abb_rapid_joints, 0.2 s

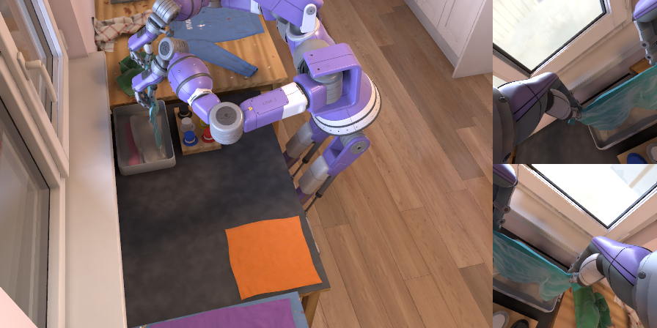R joints 97 49 -60 107 54 -87 50, 566 -200 274, 0 0 -100, 100 -2 0, 0, tips 13 38 125, 21 47 125, 4 48 125, -13 47 122. L joints 107 17 -73 93 49 -92 68, 569 -20 273, 0 0 -100, -100 2 0, 0, tips 14 -38 126, 21 -49 125, 4 -47 125, -13 -47 122. Torso joints 454. Base. Camera 516 1190 1392, -14 -61 -78, -97 22 -1
T_ROB_R: MoveAbsJ [96.6,49.4,-59.6,106.6,54.5,-86.6,50.0], vmax, fine, tool0;
T_ROB_R: g_MoveTo 0.0;
T_ROB_R: Set_thumb [12.9,38.4,124.5];
T_ROB_R: Set_index [21.4,47.4,124.7];
T_ROB_R: Set_middle [4.2,47.8,125.4];
T_ROB_R: Set_ring [-12.6,47.3,122.0];
T_ROB_L: MoveAbsJ [106.7,17.2,-73.4,93.4,49.1,-92.3,68.2], vmax, fine, tool0;
T_ROB_L: g_MoveTo 0.0;
T_ROB_L: Set_thumb [13.6,-38.3,125.6];
T_ROB_L: Set_index [21.3,-48.7,125.1];
T_ROB_L: Set_middle [3.8,-47.4,125.3];
T_ROB_L: Set_ring [-12.8,-47.2,121.5];
Set_torso [453.9];
Set_base [0.0,0.0,0.0];

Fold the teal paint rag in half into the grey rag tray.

T_ROB_R: Set_thumb [20.9,83.1,97.6];
T_ROB_R: Set_index [17.5,22.9,110.2];
T_ROB_R: Set_middle [5.5,34.5,117.8];
T_ROB_R: Set_ring [-12.6,47.2,122.0];
T_ROB_L: Set_thumb [21.6,-85.6,96.8];
T_ROB_L: Set_index [18.1,-22.5,110.1];
T_ROB_L: Set_middle [5.9,-33.3,116.8];
T_ROB_L: Set_ring [-12.8,-48.0,121.5];
Set_base [0.0,0.1,0.0];
